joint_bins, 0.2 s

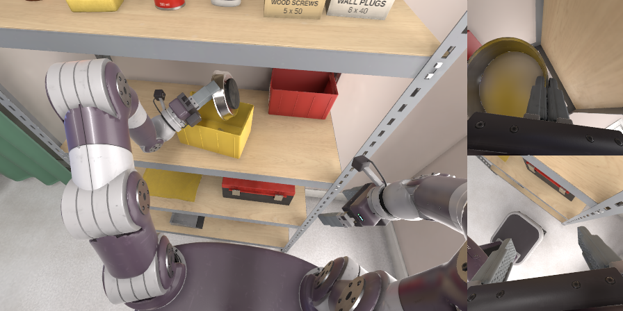R joints 35 -19 15 143 36 43 71, 266 -223 90, 27 29 -92, 73 -69 0, 94. L joints 18 23 19 118 -63 -103 -98, 498 129 244, 60 -72 36, -56 -5 83, 6. Torso joints 691. Camera 14 10 610, 58 8 -81, 13 -99 0

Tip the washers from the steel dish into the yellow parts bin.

128 128 128 128 128 128 128 255 128 139 115 136 131 121 130 0 128
